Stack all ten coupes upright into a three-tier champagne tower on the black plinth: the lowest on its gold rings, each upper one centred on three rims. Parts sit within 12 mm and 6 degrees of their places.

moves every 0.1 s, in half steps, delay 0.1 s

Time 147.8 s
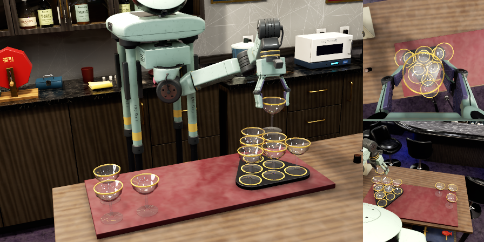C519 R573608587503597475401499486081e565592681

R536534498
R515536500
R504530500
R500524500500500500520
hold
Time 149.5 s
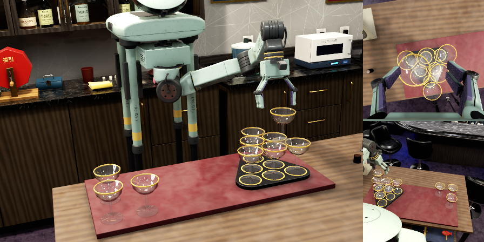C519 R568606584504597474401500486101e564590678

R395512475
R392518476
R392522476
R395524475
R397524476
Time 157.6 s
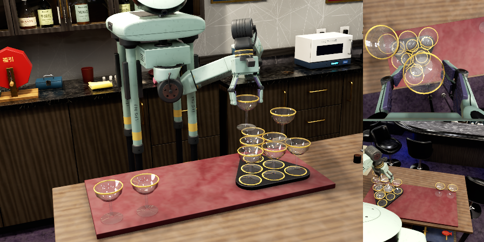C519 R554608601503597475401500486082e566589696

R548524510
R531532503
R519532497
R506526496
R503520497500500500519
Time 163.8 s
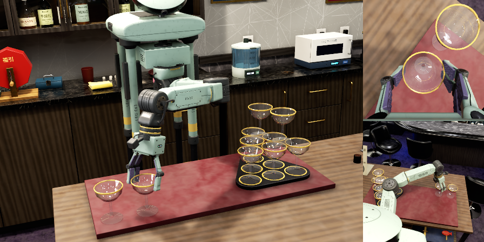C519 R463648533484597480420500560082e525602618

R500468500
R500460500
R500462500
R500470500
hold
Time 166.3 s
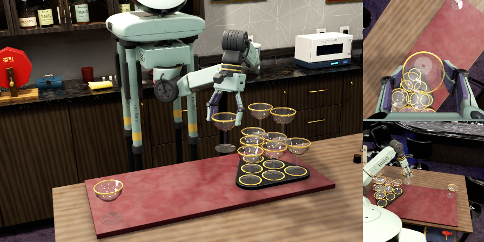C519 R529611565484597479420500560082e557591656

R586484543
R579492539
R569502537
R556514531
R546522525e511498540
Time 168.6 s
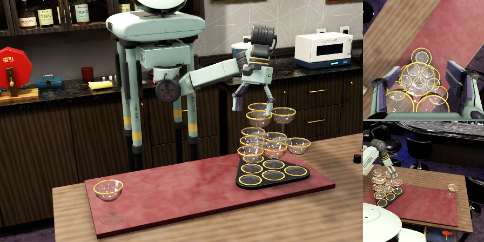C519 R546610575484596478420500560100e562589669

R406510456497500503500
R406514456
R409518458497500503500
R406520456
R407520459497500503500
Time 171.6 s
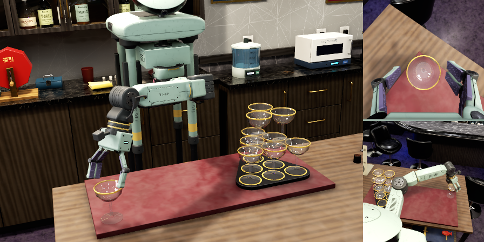C519 R436642524475591466420500560100e511598612

R502526501
R500512500
hold
hold
R500500500500500500477
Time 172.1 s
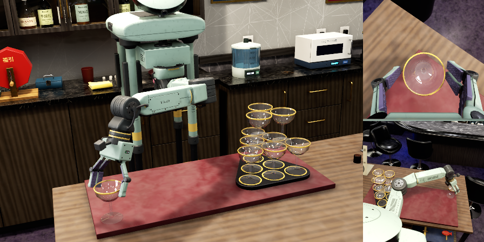C519 R437648524475591466420500560100e512601612

hold
hold
hold
hold
hold
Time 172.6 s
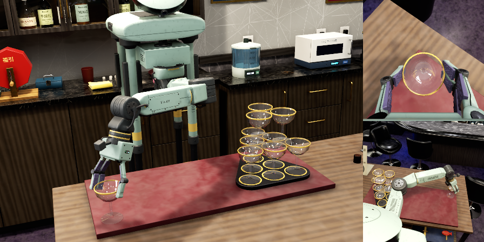C519 R436648524475591466420500560083e512601612

hold
R500492500500500500494
R500480500
R500466500
R500460500
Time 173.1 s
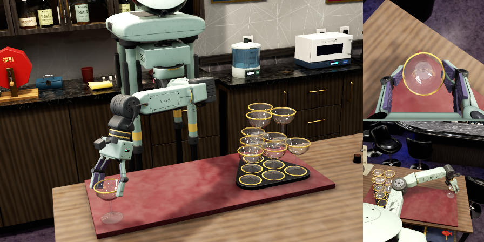C519 R437645524475591466420500560082e511599612

R499462502
R500470500
R500484500
R500496500
hold
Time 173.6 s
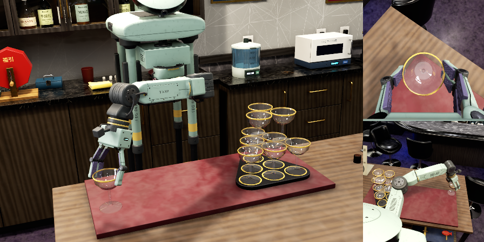C519 R437638524475591466420500560082e510596613

hold
R505482504
R514462508
R536446518
R554440526500498500500
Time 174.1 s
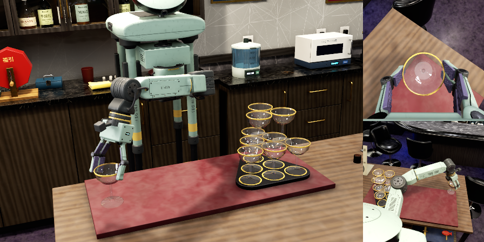C519 R440631526475591466420500560082e513593615

R570440535
R581444540500498500500
R586450543
R588452543502498501500
R589456546502498501500
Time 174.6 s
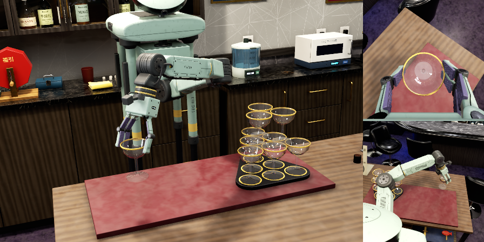C519 R462616537475590465418500558082e530586627

R589458546501496498500
R592458545
R592458545502498501500e551496553
R592460545502498501500e546500553
R592460545502496501500e541496555
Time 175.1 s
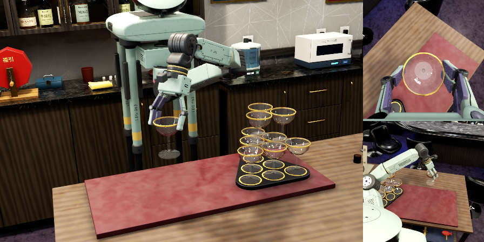C519 R487605550476590465417500556082e545584643

R589458546e537494556
R589460546501498498500e534496552
R592460545501496498500e529494552
R592460545
R590458544500496500500
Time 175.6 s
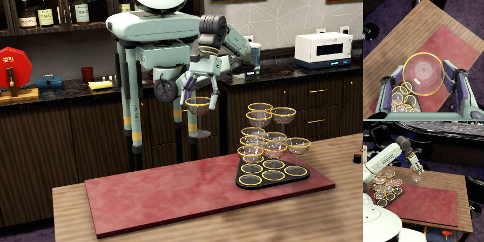C519 R509595561478591464415500553082e553583655

R590458544
R593458546502496501500
R592460545
R590462544
R590462544501498498500
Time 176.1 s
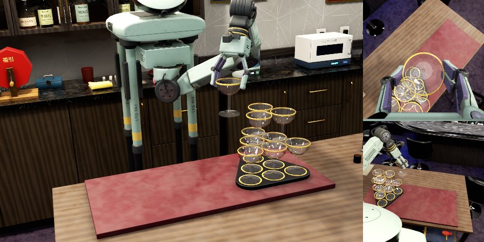C519 R536583575478591464414500551082e558581669

R592466545501496498500
R592474545
R586488543500498500500
R577502539
R558522528500498500500
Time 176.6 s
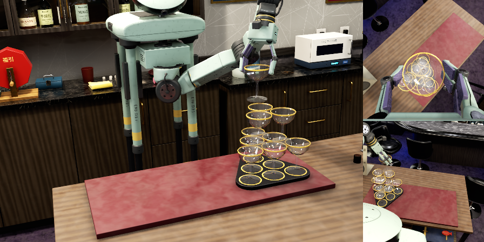C519 R560578587479591463413500549082e560580677

R539536520
R524542511
R511540505
R502532501
R500524500500500500518
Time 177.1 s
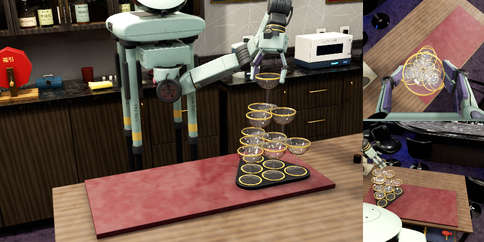C519 R565588589479591463413500549082e564587683

R500512500
hold
hold
hold
hold
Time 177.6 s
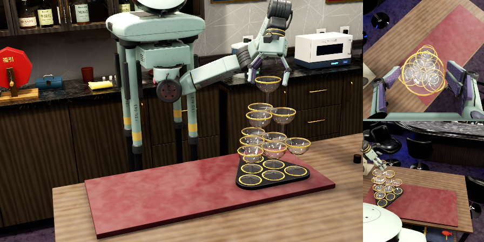C519 R565589589479591463413500549101e564588683

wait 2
R499480502500500500519
R496462505
R478452525
R459452548
R447464566
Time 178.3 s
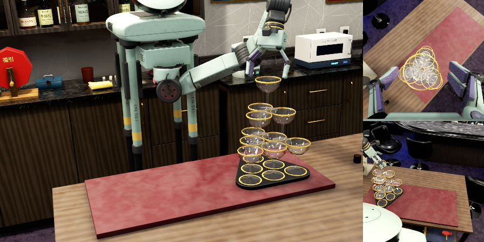C519 R562581593479591463413500549116e563583685

R438480575
R436492579
R439496578
R448498567
R457498553
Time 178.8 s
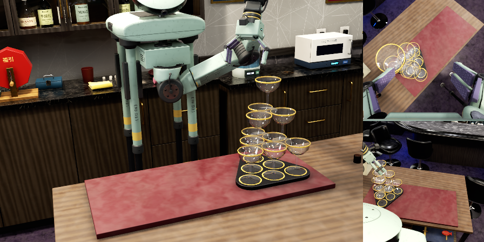C519 R546577613480591462413501548120e563584702

R469500535
R481502524
R491502511
R498500504
hold
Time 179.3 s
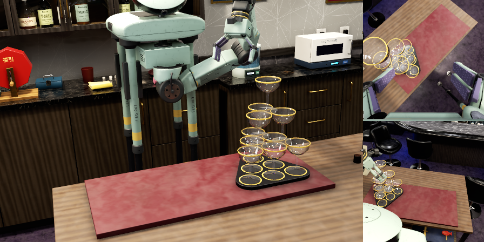C519 R540577620480591463413500549120e563585707

R500500500
hold
hold
hold
hold
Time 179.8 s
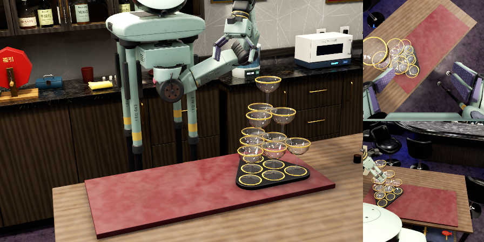C519 R540577620479591463413500549120e563585706

hold
hold
hold
hold
hold
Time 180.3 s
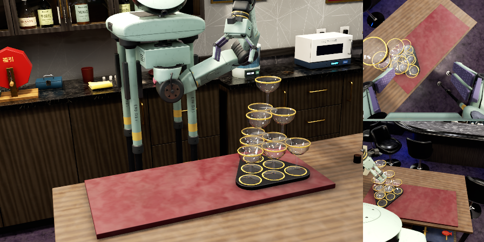C519 R540577620479591463413500549120e563585706

done
